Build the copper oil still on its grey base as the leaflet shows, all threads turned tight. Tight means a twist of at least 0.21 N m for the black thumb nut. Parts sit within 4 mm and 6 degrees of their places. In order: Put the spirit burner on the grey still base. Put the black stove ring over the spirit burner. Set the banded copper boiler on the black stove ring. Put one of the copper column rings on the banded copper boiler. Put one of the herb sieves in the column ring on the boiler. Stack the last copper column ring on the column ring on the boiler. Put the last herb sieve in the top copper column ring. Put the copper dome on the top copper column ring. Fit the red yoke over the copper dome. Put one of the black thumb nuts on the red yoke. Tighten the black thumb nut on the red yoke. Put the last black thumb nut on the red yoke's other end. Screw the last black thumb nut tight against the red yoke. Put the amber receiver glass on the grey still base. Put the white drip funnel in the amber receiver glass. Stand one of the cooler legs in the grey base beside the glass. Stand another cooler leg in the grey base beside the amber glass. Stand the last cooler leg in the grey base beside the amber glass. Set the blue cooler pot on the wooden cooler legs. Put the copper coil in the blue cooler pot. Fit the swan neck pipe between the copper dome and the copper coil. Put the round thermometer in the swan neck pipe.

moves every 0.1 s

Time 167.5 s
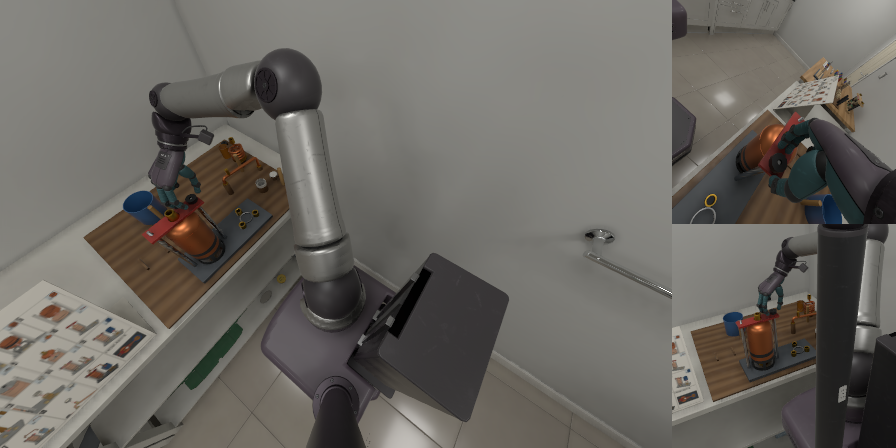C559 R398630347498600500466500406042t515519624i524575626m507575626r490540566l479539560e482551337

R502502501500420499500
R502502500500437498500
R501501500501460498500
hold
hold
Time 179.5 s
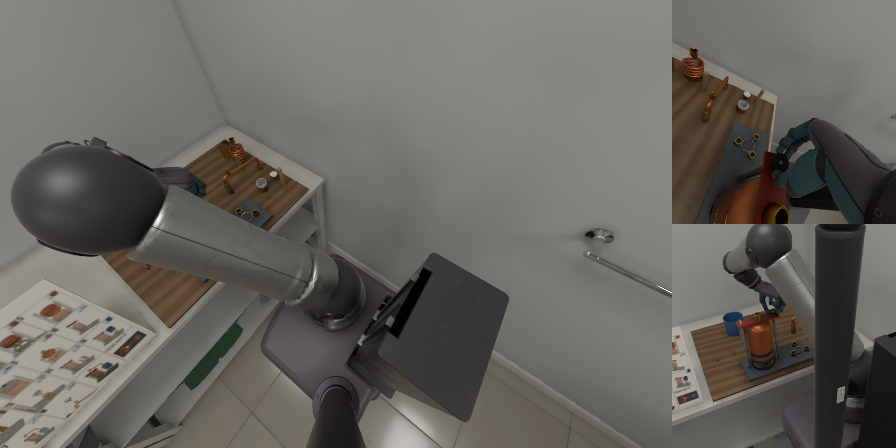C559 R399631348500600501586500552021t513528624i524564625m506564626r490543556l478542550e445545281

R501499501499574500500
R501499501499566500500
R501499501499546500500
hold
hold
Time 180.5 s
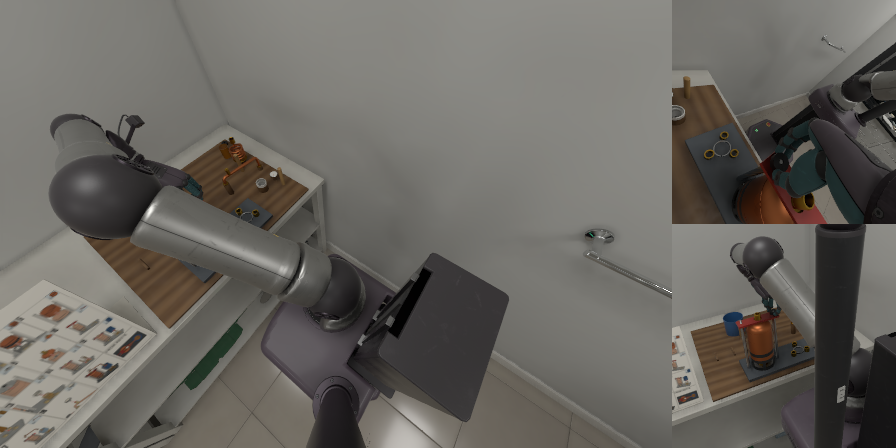C559 R399631347500600500599500485022t513528624i524565626m506565626r490543556l478542550e433557291

R502499501500495501500t499498500i500502500m500502500
R502499500500492501500t500497500i500504500m500504500
R501499500500476500500t500493499i499508499m500508499r500499502l500499501
R501499500500457500500t502491500i500509500m500510499l500499503
R501499499500441500500t502494500i500506500m500506499r500498506l501497504
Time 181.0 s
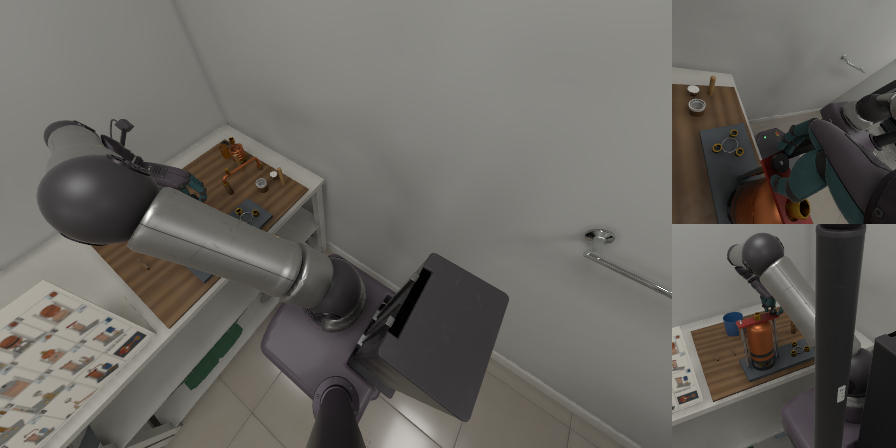C559 R399631347500600500599500514041t514519624i524574625m506575626r490542558l478541552e436554288

R502499499500433500500t502498500r500499504l501499505
R502499500500431500500m500499500e546462479
R501499500501430500500r500500502l501500502
R501499500501429500500r500500502l500500502
R500499499501429500500r500500502l500500502
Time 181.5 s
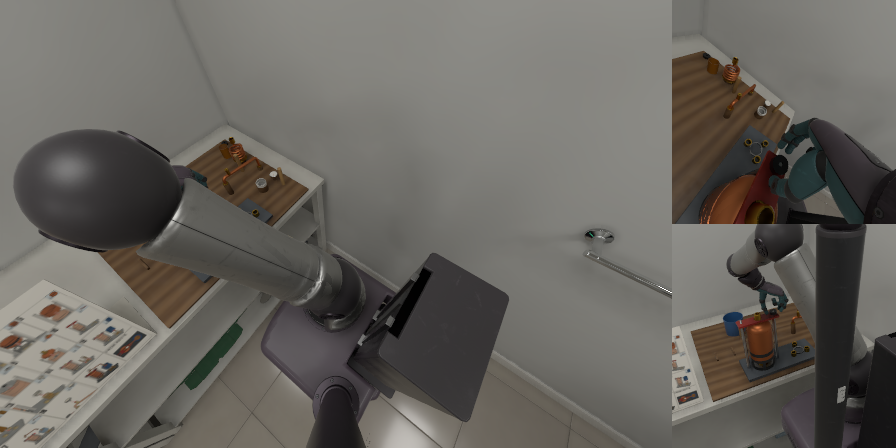C559 R399631348500600500549500587042t515518624i524575625m506575625r490541563l478539557e452540280

R501500498500429500500r500500502
R501500498500430500500r500500502l501500502
R501500499500434501500r500500502
R501499499501439501500
R502498500501451501500
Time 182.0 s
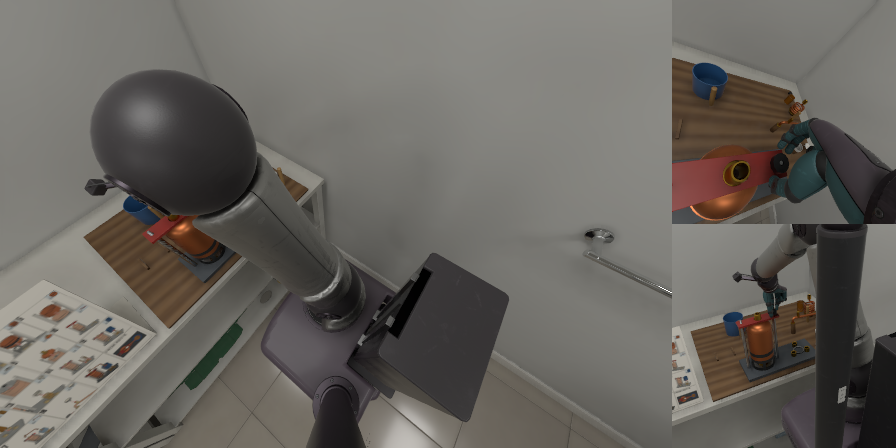C559 R398631347501600499463501593042t515518624i524575625m506575625r490541566l479539560e472531283

R502498500501468501500
hold
hold
R501499500500498501500
hold
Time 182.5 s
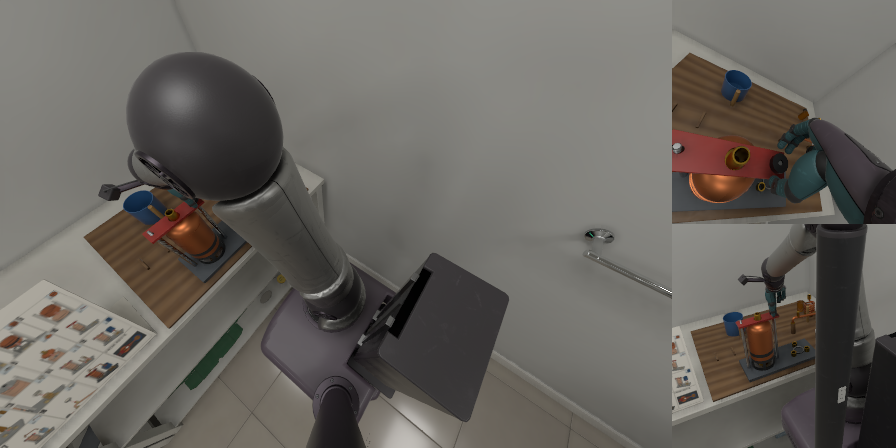C559 R398631347500600500445500583042t515518624i524575625m506575625r490541566l479539560e477530285

hold
hold
R502499500500502500500t500510500i500489500m500489500
R502499500500504500500t500511500i500488500m500488500
R501499500500505500500t500511500i500488500m500488500
R501500500500508500500t500498500m500497500
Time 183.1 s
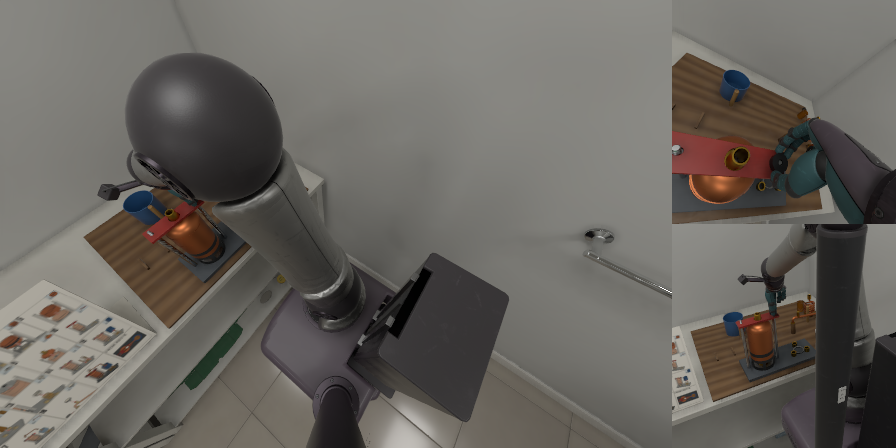C559 R398631347500600500447500585024t515526625i524565626m507565626r490541566l479539560e477530285

R501500500500523500500t501508497i499495498m500495497r500500499l500500499
R501500500500540500500t502520493i498492496m499491495r500500497l500500497
R501500500500555500500t504529490i497488495m499487494
R502499500501564500500r500500497l501500497
R502498501501568500500i498487496r500500497
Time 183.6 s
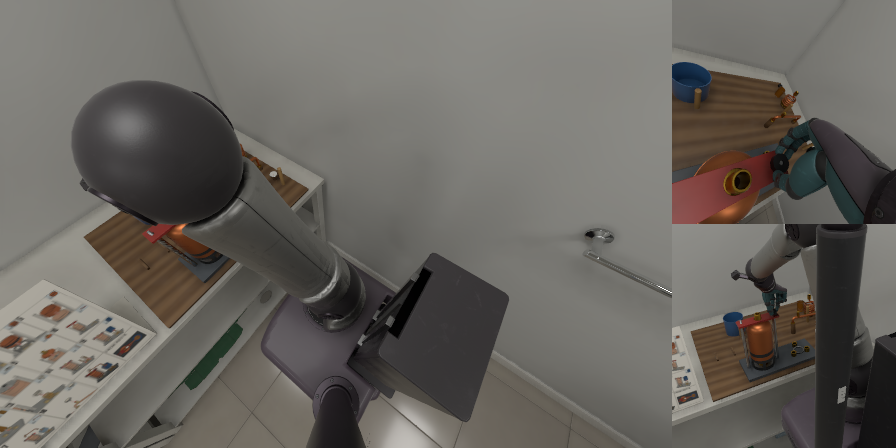C559 R398631348500600499494501600021t512527623i524563625m506564625r490541562l479539557e467533281

R502498500501570500500m499487494l501501498
R502499500500570500500t509527491m499486494r500500497l500501498
R503499499500569500500
R503499499500559499500t514527491i497490497r500501497l500500498
R502499500500498500500
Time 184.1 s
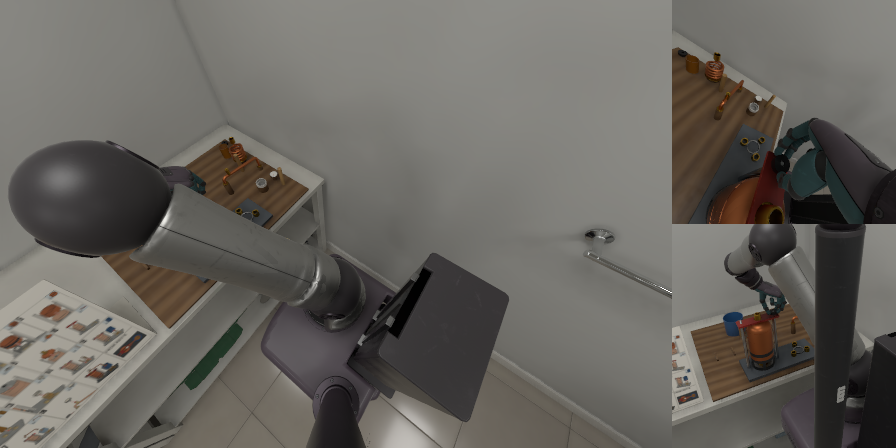C559 R399631348499600501575500566019t505528623i525560625m506565625r490541558l479540553e447544280

Rt518527491m500484494r500501498l500501498
Rt519527491i497489496m500486494
hold
Ri497486495r499501499l500501499
hold
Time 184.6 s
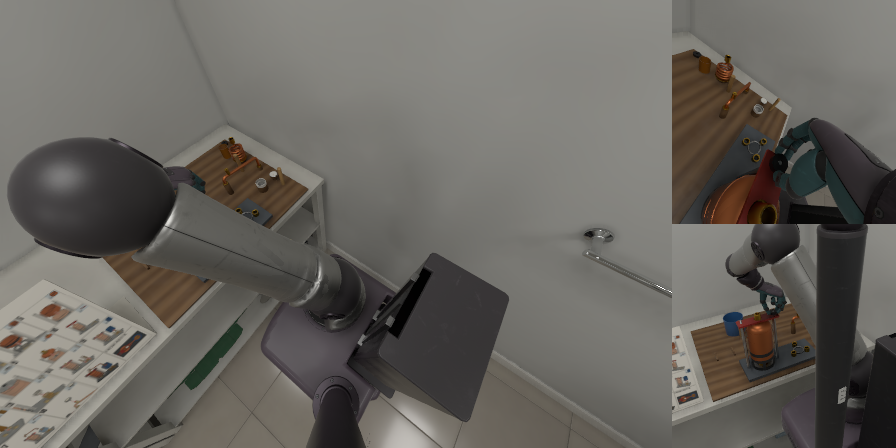C559 R399631348499600500562500578021t512527624i524563626m506563625r490542556l478542551e450542279

R499499502500503501500
R499499502500509501500
R499499502500514500500
R499499502500517500500t515528490m500488495r500501500
R499499502500514500500
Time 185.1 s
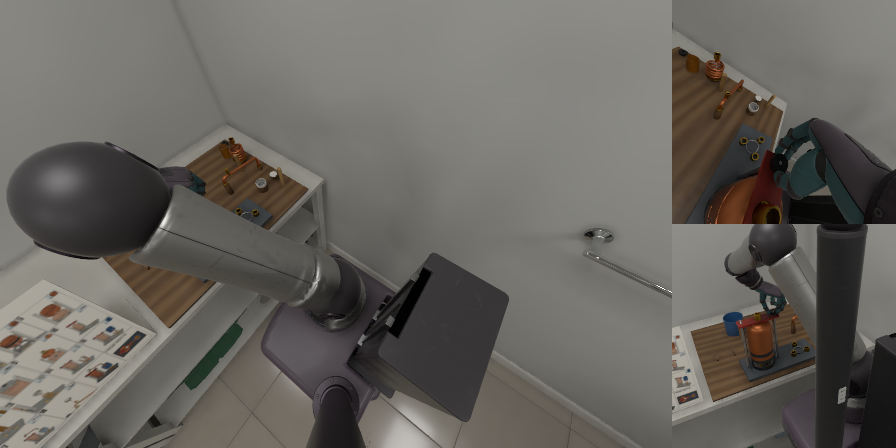C559 R399631348499600500571500571021t510528624i524563625m506563625r490543556l478542551e447543280

hold
hold
Rt518528490m499486494
hold
Rt519528489i496486494
R501500501500500500500
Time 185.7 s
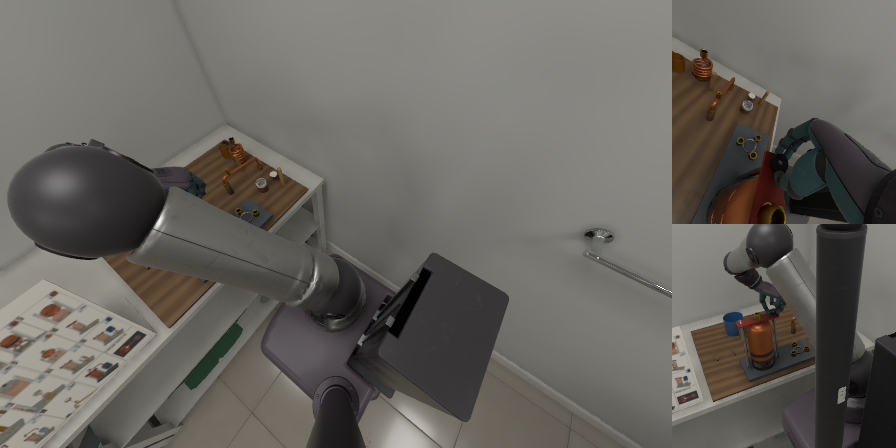C559 R399631348500600500576500565021t510528624i524563625m507564625r490543556l478542551e446545280

hold
hold
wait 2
R500499501500493501500t510514496i499492498m499493497
R499499502500485501500t499500500i500499500m500500501
R499498502500477501500t500498500i500502500m500502500
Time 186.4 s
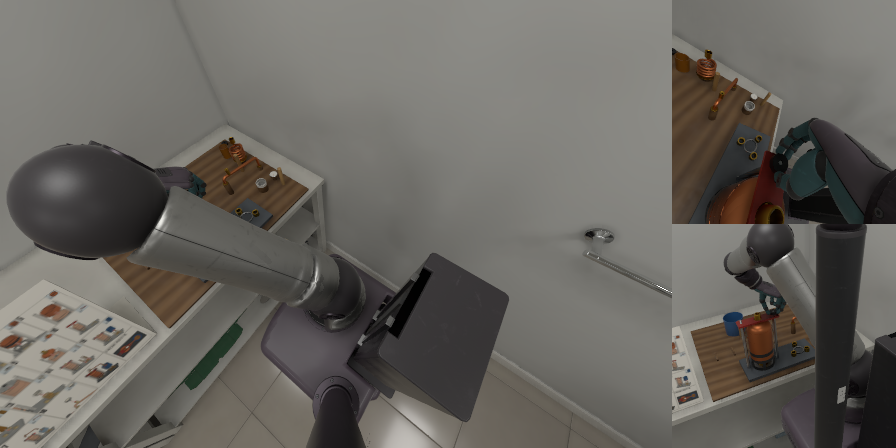C559 R399631348500600500572500569022t509527623i523564625m506564626r490543556l478542551e447544280

R499495502500475501500t501496500i500504500m501504500
R499482504500479501500t503491500i500511500m500511499r500499502l500499501
R498470510t505490500i500511500m500512499r500500504l501498505
R492475527500492500500t504494501i500507500m500508500r500499504l500499503
R486493544500495500500t503499501m500502500r500497504l501499505
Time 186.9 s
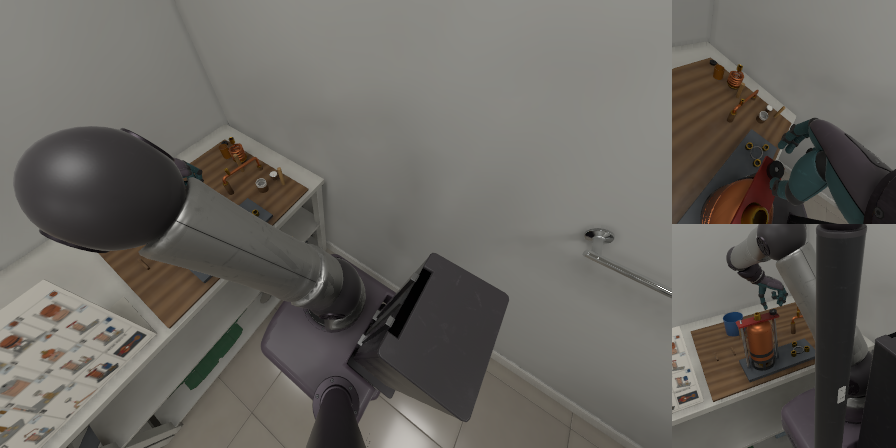C559 R397624350499600500553501585046t513516624i523576625m507577625r490543560l478540554e454539280

R483520551500495500500r500498504l501499504
R484541548500495500500r500499505
R489554535500495500500l500499502
R494557522
R498544511501497501500r500500501l500500501
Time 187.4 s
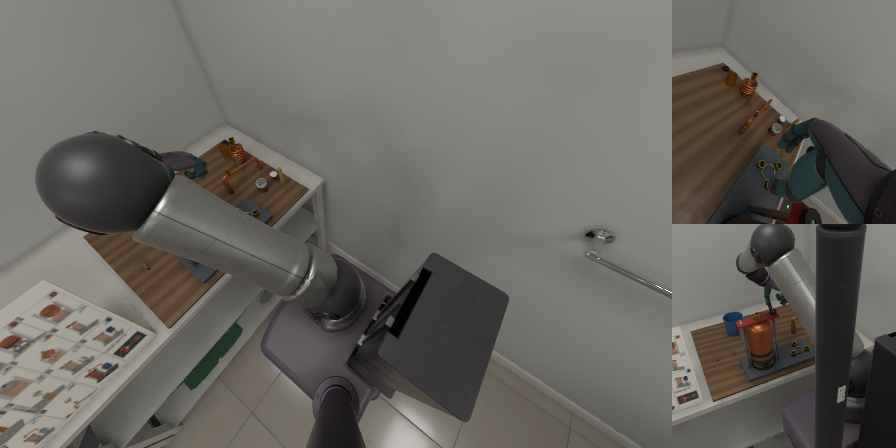C559 R391638366500600499548501588044t514517625i523576625m507577625r490540565l478539559e442549288

R500526505
hold
hold
R502500500500500500500
hold
hold
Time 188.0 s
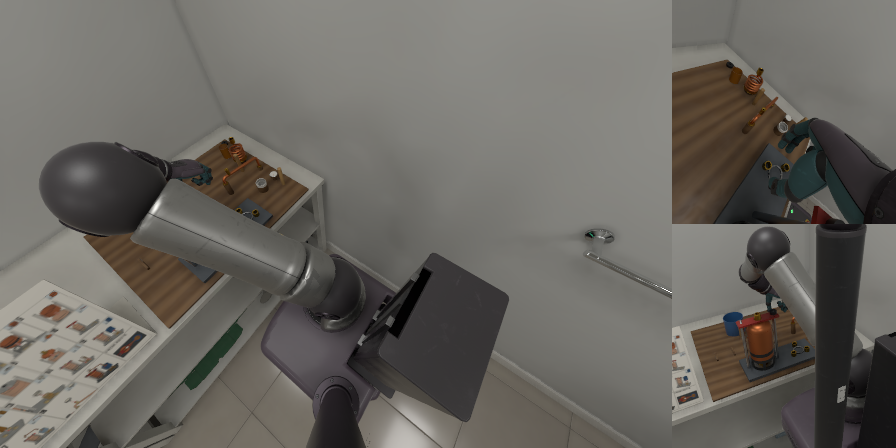C559 R391644368499600500547500589044t514517625i523576625m507577625r490540566l478539560e439551289

B505494500
B515485500
B526473499
B535464499
B541458499
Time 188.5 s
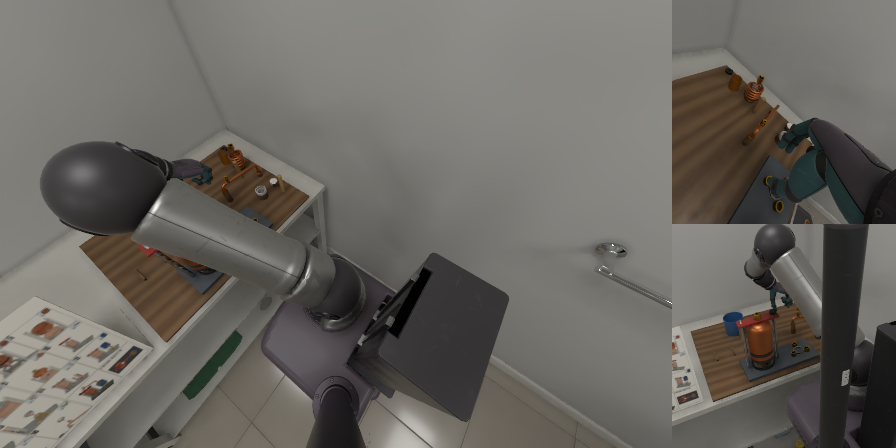C559 R391644369499600500547500588044t514517625i523576625m506577625r490540566l478539560e439551290

B544456499
B543456498
B540459499
B533466499
B525475499
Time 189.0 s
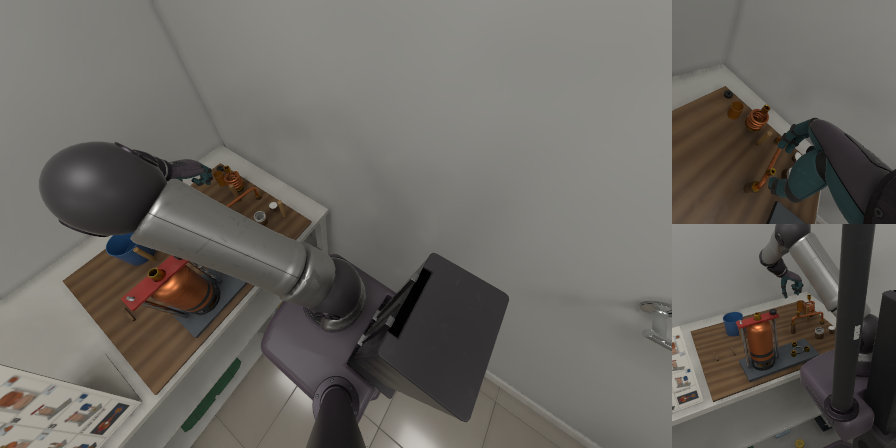C560 R391645367499600500547500588044t514517625i523576625m507577625r490540566l478539560e439551288

R501499498 B514486499
hold
hold
hold
hold
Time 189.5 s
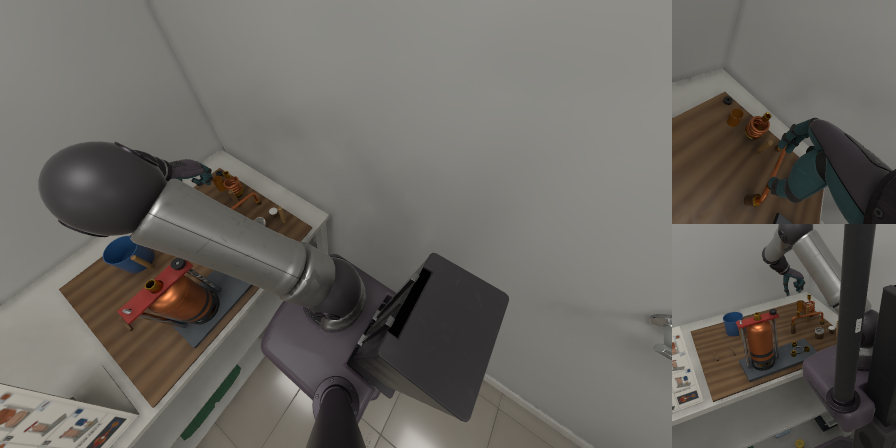C559 R391644368499600500547500589044t514517625i523576625m507577625r490540566l478539560e439551289

hold
hold
hold
hold
R496506518500492500500i500501500
